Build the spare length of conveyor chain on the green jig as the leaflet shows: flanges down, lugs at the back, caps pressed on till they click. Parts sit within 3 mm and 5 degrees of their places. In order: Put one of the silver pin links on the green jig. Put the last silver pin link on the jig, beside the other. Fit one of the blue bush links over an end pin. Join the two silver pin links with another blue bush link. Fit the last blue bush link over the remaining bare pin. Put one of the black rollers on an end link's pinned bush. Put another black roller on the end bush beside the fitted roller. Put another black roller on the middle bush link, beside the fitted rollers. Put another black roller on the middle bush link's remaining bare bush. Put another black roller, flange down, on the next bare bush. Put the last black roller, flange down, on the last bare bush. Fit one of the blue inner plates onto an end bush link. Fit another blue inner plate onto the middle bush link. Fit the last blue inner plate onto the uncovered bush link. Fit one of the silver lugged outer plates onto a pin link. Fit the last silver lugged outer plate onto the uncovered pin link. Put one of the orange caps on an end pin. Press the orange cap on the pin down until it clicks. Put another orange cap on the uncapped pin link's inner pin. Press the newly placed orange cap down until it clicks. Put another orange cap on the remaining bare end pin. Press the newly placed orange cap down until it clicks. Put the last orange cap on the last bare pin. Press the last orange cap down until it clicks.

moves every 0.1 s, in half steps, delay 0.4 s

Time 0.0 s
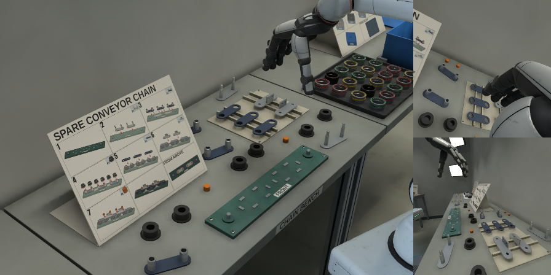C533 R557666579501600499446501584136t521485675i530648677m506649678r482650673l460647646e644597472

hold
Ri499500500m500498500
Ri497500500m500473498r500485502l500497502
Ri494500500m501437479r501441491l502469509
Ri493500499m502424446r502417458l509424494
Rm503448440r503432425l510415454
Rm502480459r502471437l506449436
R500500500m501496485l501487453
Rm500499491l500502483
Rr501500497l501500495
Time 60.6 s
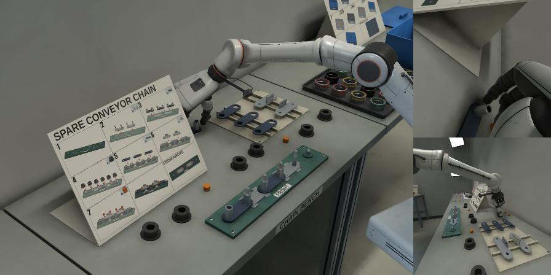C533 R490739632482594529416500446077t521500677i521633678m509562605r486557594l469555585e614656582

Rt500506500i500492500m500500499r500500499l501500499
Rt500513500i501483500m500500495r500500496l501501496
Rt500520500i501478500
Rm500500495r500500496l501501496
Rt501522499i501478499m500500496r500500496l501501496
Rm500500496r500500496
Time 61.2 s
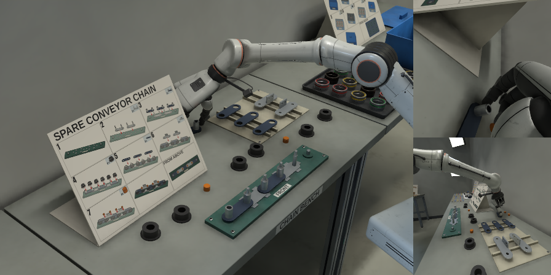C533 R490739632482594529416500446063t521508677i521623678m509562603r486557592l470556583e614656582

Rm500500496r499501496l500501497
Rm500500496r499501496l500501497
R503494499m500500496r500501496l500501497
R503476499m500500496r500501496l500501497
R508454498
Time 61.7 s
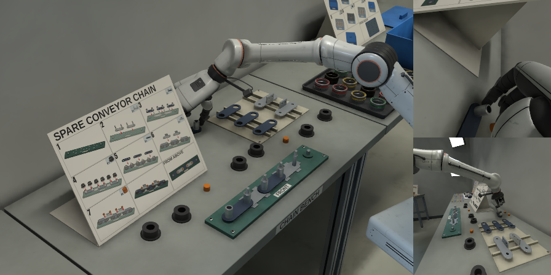C533 R490739632482594529416500446063t521508677i521622678m509562596r486558586l470557577e614656582

R529438488500496500500m500502498r499502498l500501498
R554438476500494500500
R573446467500492500500
R584456460500490500500
R591468458498490499500
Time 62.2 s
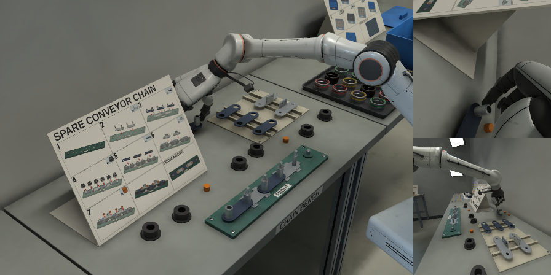C533 R492731631481594529416500445063t522508677i521622678m509562590r486559580l469559573e617652581

R593472459498492496500
R593476459498492496500
R594478457498490496500
R594480457498490496500
R596482458498490496500
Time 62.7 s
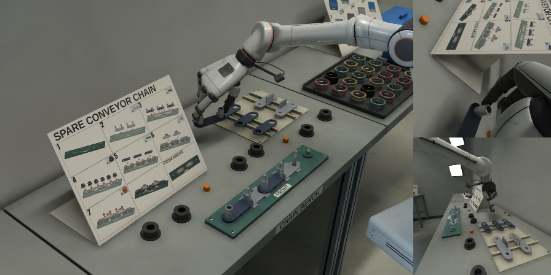C533 R514720621478593528421499439064t522508677i521622678m509564590r486560580l469560572e636634571

R596484458498490496500
R596488458498492496500t499522499m500500499r500501499
R596490458498492496500
R594492457498490496500
R596494458498490496500
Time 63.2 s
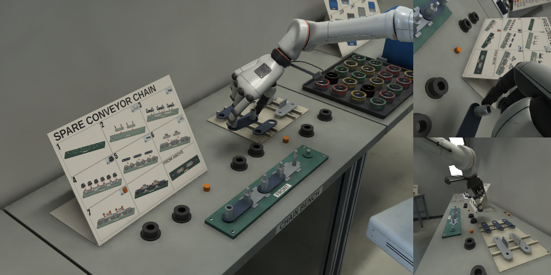C533 R539715609475593526427499432064t522508677i521622678m509564590r486560580l469560572e656624559

R596498458499490494500
R588506463499492494500
R576516466498494496500
R556524475498494496500
R534526485498494496500
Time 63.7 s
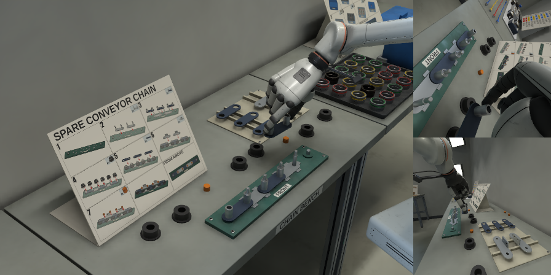C533 R564713598473593524433499426064t521508677i521622678m509564589r486561579l469560572e675621545

R516518494
hold
hold
hold
R503498499
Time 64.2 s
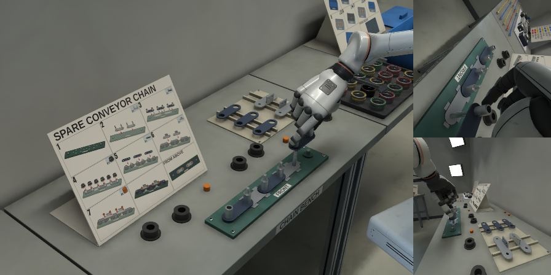C533 R577719592473594522437499423064t521508677i521622678m509564589r486561579l469560572e681621538

hold
R504500501
hold
R502500501
hold
hold
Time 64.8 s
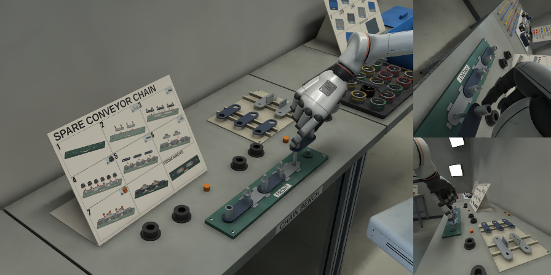C533 R577719592473594521437500423064t521508677i521622678m509564589r486561579l469560572e681621538

R506500499501498503500
R507504500501498506500
R506508499501498506500
R503512499
R502514501
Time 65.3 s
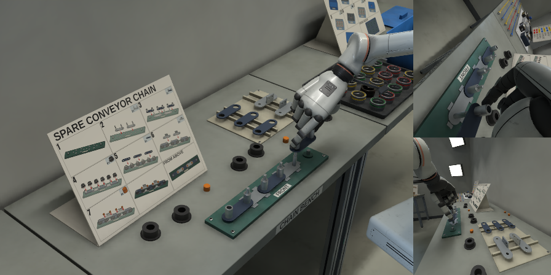C533 R578720592473594521437499422064t521508677i521622678m509564589r486561579l469560572e681621538

R502516501
R503512499
R503508499
R502506501
R502506501
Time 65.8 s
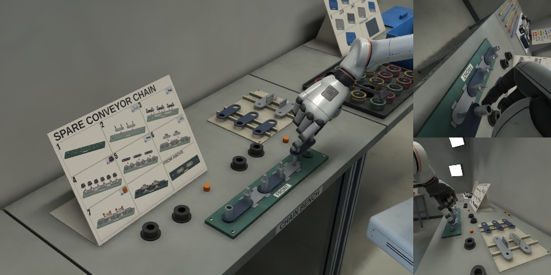C533 R578723592470593522438498422064t521508677i521622678m509564589r486561579l469560572e680621539

R501504498
R501502498
hold
hold
R502498501
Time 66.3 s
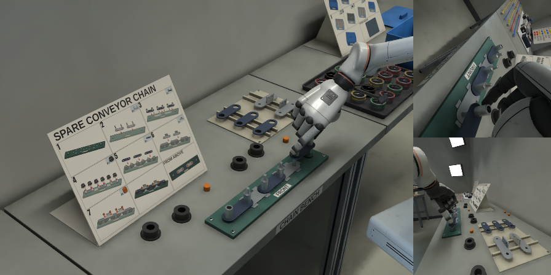C533 R578726592470593522438498422064t521508677i521622678m509564589r486561579l469560572e680621540

hold
hold
hold
hold
hold
hold
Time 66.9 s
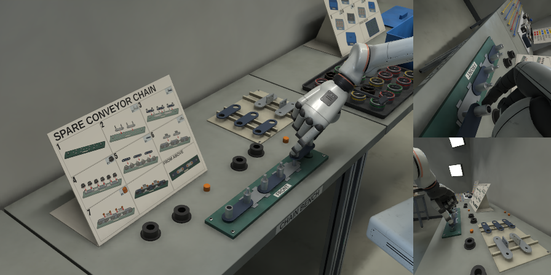C533 R578726592470593522438498422064t521508677i521622678m509564589r486561579l469560572e679621540

R500504500
R500512500
R501514498
R501512498
R501508498
R501506498
R503504499
R502504501
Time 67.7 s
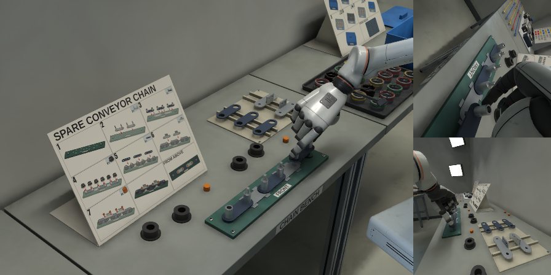C533 R578729592470593522438499422064t521508677i521622678m509564589r486561579l469560572e678621541

R502504501
R500504500
R500500500501500503500
hold
R503498499
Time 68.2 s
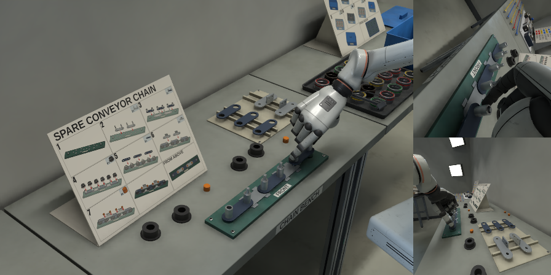C533 R578731592471593522438499422064t521508677i521622678m509564589r486561579l469560572e678621542

hold
hold
R499504497503500502500
R498510496504500505500
R499510497504500505500
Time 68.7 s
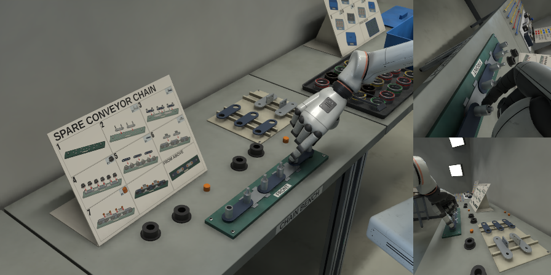C533 R578732592470593522438498422064t521508677i521622678m509564589r486561579l469560572e678621542

R501510498t501517500i501485500
Rt500506500i500495500
Rt499500500i500501500
Rt500499500i500502500
Rt500499500i500502500
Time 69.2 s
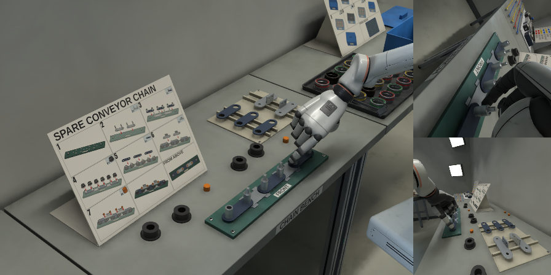C533 R577734592468591525438499422064t521507677i521621678m509564589r486561579l469560572e678621541

Rt500499500i500502500
Rt500496500i500506500m500499503r500499502l500499502
Rt500495500i500507500m500499508r500496504
Rt500497500m500497510r500498508l501497507
Rt501500500m500499510r500499506l501499504
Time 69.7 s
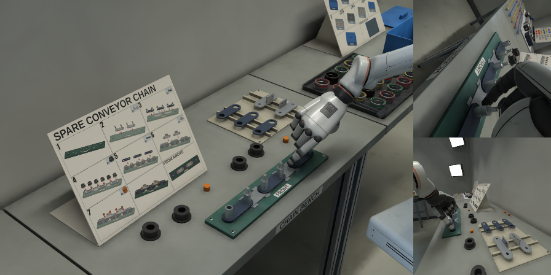C533 R577734591467591525438499422069t521504676i521624678m509564589r486561579l469560572e678621541

Rt501502500m499500508r500500504l501498507
Rr500500503l501499506
Rm500500503r500500503
Rr500500503
Rm500500501r500500503l500500501
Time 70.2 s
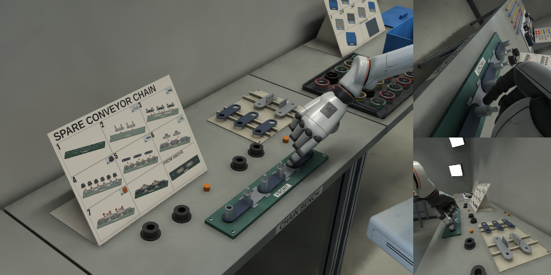C533 R577734591467591524438499422074t521501676i521631678m509561602r486558588l469557579e678621541

R500496500r500500503
R500478500
R504458505498502499500t500504500i500498500
R515458532497512498500t500510500i500493500
R525468563496522495500t500513500i500489500
R534480583494528494500t500513500i500489500
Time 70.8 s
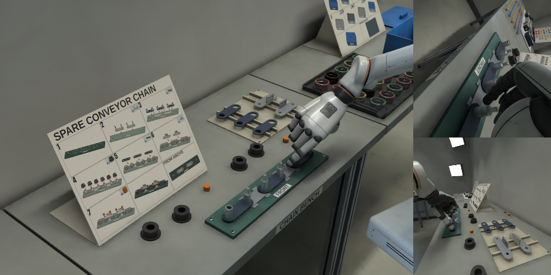C533 R577733591467591524438499422073t521502676i521631678m509562605r486557593l469556584e679621540

R537490592493530493500t500511500i501503500
R536496594494530494500t500510500
R537500595496532492500t499509500i500508500
R539500596496532492500t500499500i500490500m500500499r500500499
R539500596494532494500t500498500i500498500m500501500r500499500
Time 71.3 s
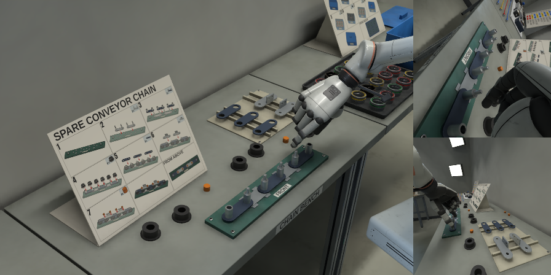C533 R584725608476594525424497436052t522518676i521621678m509562606r486557593l469556584e678621540

R539502596494532494500t500502500i500495500m500501500
R539504596494532494500t500502500i500494500m500500501r500500501
R537504595495532497500t500502500i500489500
R537506595495532497500t500502500i500489500
R536508589495530497500i500489500
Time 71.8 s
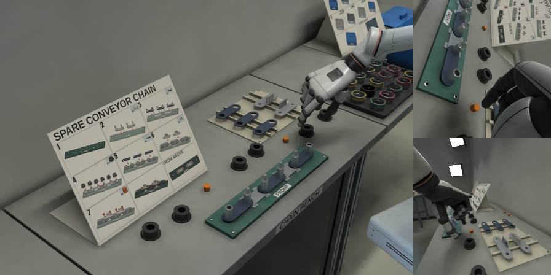C533 R595725634488597523408498461048t521523676i521624678m509562605r486557593l469556584e672621551

R533510580497526498500t500502500i500495500
R527512564498520499500i500497500l501500500
R519514544498516499500t501509499i501490499m500500497r500500497l501500498
R510510521t500501500i500498500m500500499r499500500l501500500
Rm500500501r500500501l500500501
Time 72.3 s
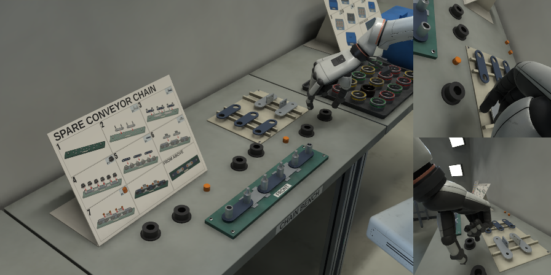C533 R605727656497598518401499486037t521527676i521608678m509562606r486557594l469556584e668623565

Rm500500502
hold
hold
hold
hold
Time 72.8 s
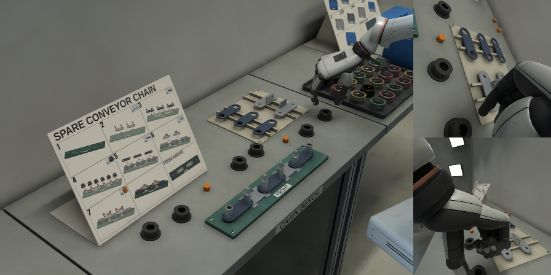C533 R608730664499599517400500495033t521529676i522605678m509562605r486557594l470556584e668624569

R499498497
hold
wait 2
R502512497
R502524494
R502534494
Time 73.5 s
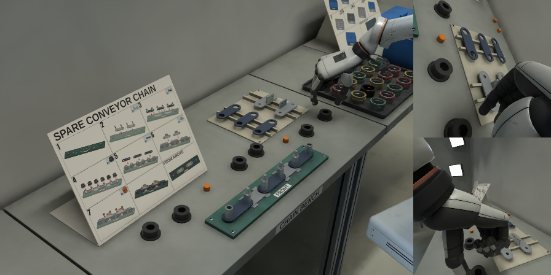C533 R608730664499598517400500495034t521528676i522605678m509562606r486557594l470556585e668624568

R500536493
R502532494
R502522497
R502512497
hold
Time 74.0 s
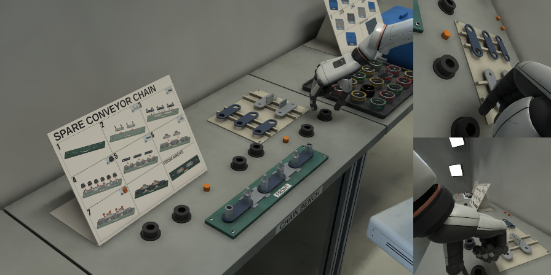C533 R608738663499599517400500495034t521528676i522605678m509562606r486557594l470556585e667625570

hold
Rt500503500i500496500
Rt500509500i500491500
Rt500512500i500487500
Rt500501500i500498499
Rt500505499i500493498m500500498r500500498l501500499
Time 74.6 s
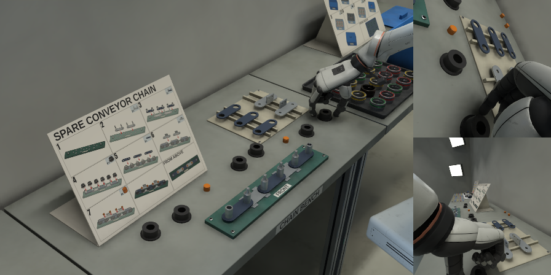C533 R608740662499598517400500495034t521528676i522605678m509562606r486557594l470556585e667625571

R500498500t501514496i501485496m500500495r500500496l501500496
Rt502524494i503476494r500500496
Rt502524494m500500495r500500496l501501496
Ri503477493m500500496r500500496l501501496
Rt502524493m500500496r500500496
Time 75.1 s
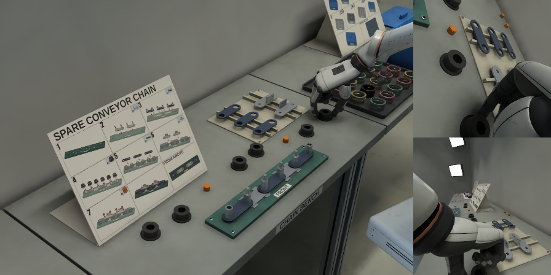C533 R608740663499599517400500495020t521537676i522594677m509562603r486557592l470556583e667625571

Rm500500496r500501496l500501497
Rm500500496r500501496l500501497
Rm500500496r499501496l500501497
R501494498500502500500m500500496r499501496l500501497
R501476496
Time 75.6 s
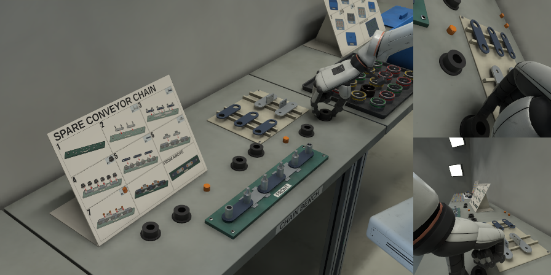C533 R608740663499598517400500495019t521538676i521593678m509562596r486557586l470557577e667625571

R497458491500504500500i504477493m500501497r500502498l500501498
R485452466501510498500
R470456437500518500500
R462460417500522500500m500501499r499502499
R460464413500524500500
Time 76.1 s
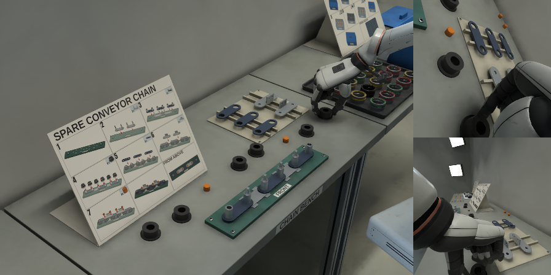C533 R608736662499599517400500497019t521538676i521593678m509562590r486559581l469559573e668624568

R460468413500522500500
R460472413499522502500
R461474418499522502500
R463476422499520502500
R466478429499518502500
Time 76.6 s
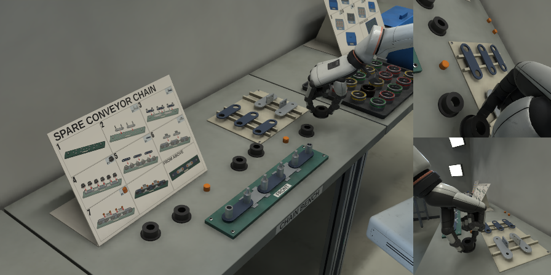C533 R598726641504598517401501517020t521538676i522594678m509564589r485561579l469559572e674621545

R468482433499518502500
R468484433498518503500
R468484433496518502500
R468484433497518501500
R468486433497518501500
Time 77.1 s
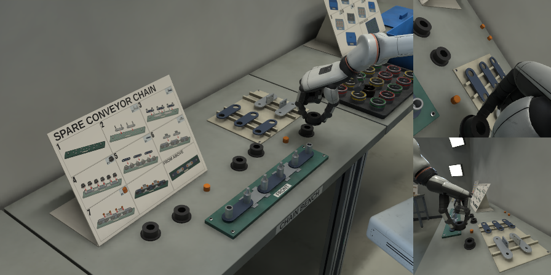C533 R587720620507598517407500536020t521538676i522594678m509564589r485561579l469559572e686622534

R466490429497518501500
R464490425499520502500
R462496424499522502500
R464504428497520501500
R472516445498516499500
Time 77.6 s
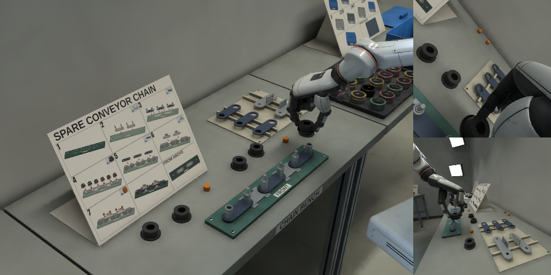C533 R578717601509598515414500552020t521538676i522594678m509564589r485561579l469559572e693623536

R485524466498512499500
R494520484
R499506497
hold
hold
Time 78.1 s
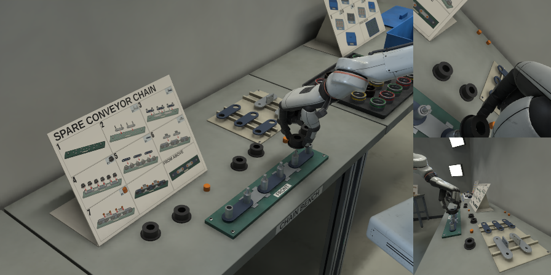C533 R570720584511598514425499566020t521538676i522594678m509564589r485561579l469559572e688622542

hold
hold
R503498502500502500500
hold
hold
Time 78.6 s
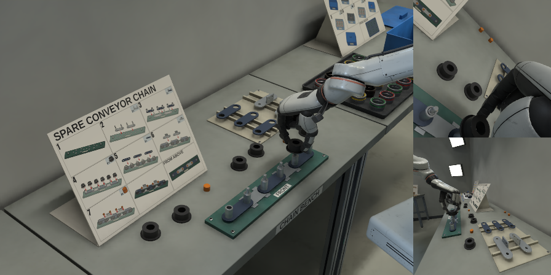C533 R570721584511599513425500566020t521538676i522594678m509564589r485561579l469559572e688622543

R506506502504500501500
R509516504507500500500
R509520501t501523494
R504518501502500501500
R502516501
R500512500
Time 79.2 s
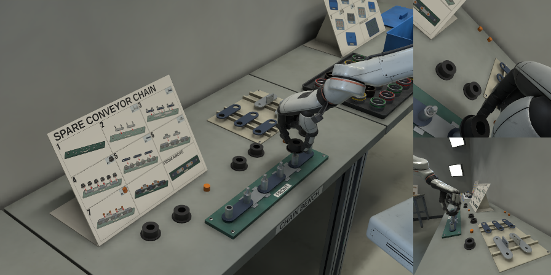C533 R570722585511598515425499567020t521538676i522594678m509564588r485561579l469559572e688622543

R502510501
R502508501
R502504501
hold
hold
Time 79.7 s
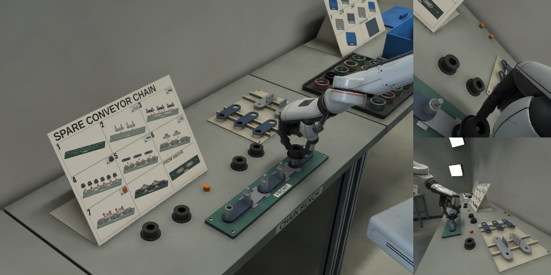C533 R571727585511598516425497567020t521538676i522593678m509564588r485561579l469559572e686622543

R503508499502500501500
R503516499
R503522499
R500520500502500501500
R500516500
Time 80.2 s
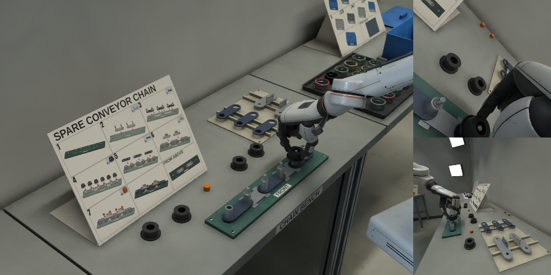C533 R571728585511598517425497566020t521538676i522593678m509564588r485561579l469559572e685621543

R502510501500500500500t502518496i503482495
R502504501t501506499i501494499
Rt500499500i500501500
R503500499t500499500
Rt501498500i500501500
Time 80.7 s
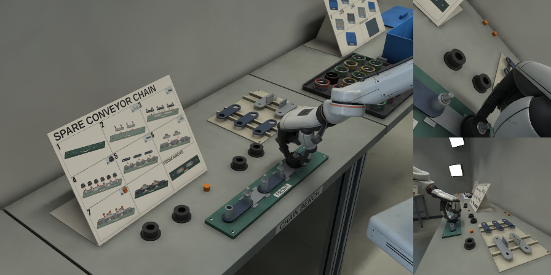C533 R571734585511598518425496566020t520538676i522593678m509564588r485561579l469559572e682621544

Rt501498500i500501500
Rt501495500i500505500m500499503r500499502l500499502
Rt500495500i499507500m500499508
Rm500497510r500497508l501497507
Ri500502500m500499510r500498506l501499504
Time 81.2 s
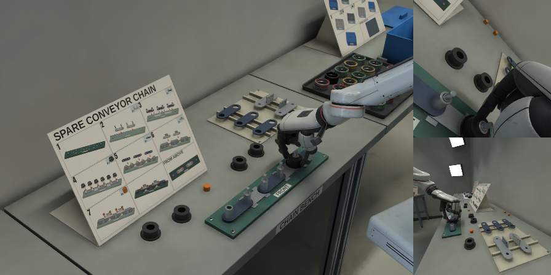C533 R571735585511598518425496566024t521535676i522596678m509564588r485561579l469559572e682621544

Rm500500508l501498507
Rr500500503l501499506
Rm500500503r500500503
Rr500500503
Rr500500503
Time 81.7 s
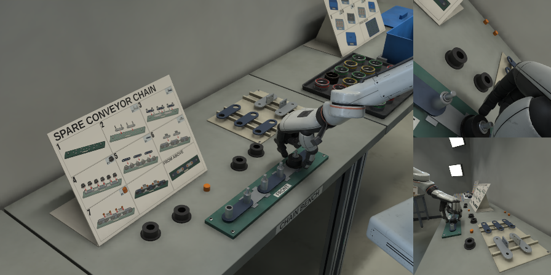C533 R571735585511598518425496566031t521530676i522603678m509561602r486558587l469557579e682621544

R502496501t501498500i500502500r500500503l501500501
R502476501
R503456507t500498500r500499502
R512446529
R520448557498500499500
R527464581
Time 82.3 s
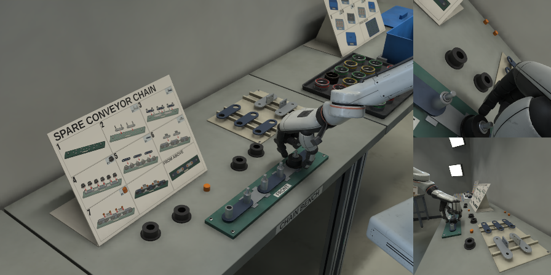C533 R571734585511598518425496566032t521529676i522604678m509561605r486558593l470556585e684621544

R531484593498502499500
R533498597497502501500
R534504600
R534510600
R533514597501502498500
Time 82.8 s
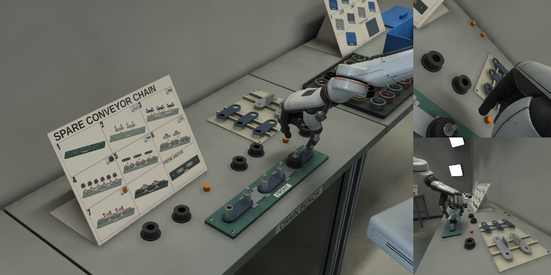C533 R575722599511598516425498566034t521528676i522605678m509561605r486557594l470556585e689622540

R531518591
R528520584500500500500
R522522563
R517522543
R509514523503502499500
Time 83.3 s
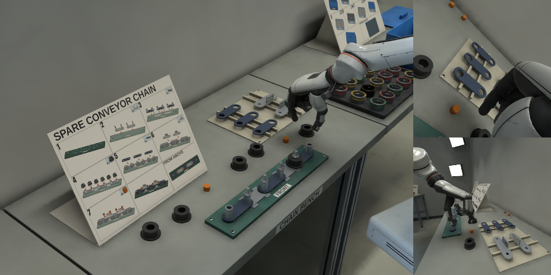C533 R584725625512598513426500567034t521528676i522605678m509561605r486557594l470556585e680621540

hold
hold
hold
hold
hold
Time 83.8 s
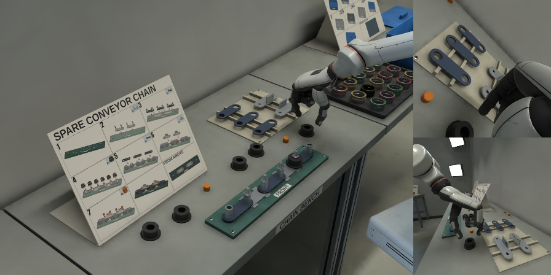C533 R588730638512599512426501568034t521528676i522605678m509561605r486557594l470556585e675621545

R501498498
hold
hold
hold
R502512497
R503526495
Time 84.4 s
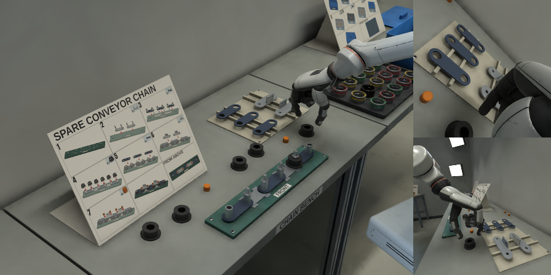C533 R588730638512598513426500568034t521528676i522605678m509561605r486557594l470556585e675621544

R503534495
R501538498
R500532500
R501522498
R501510498
R503502499
